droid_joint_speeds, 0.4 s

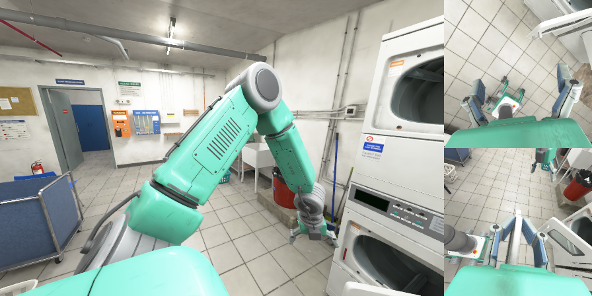R joints 117 38 55 120 -15 -17 107, 417 -24 1205, -2 85 -52, 100 2 0, 12. L joints 139 17 3 114 106 16 111, 526 357 1089, 33 7 -94, 75 -62 22, 116. Torso joints 482. Base. Head 68 14. Camera 78 83 1536, 36 90 -24, 93 -37 0

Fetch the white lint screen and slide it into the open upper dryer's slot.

[0.01, -0.03, 0.00, 0.00, 0.00, 0.02, 0.01, 1.00, 0.00, 0.02, -0.01, 0.00, -0.01, -0.01, -0.01, 0.00, 0.000, 0.067, 0.104, 0.000, 0.00, 0.00]
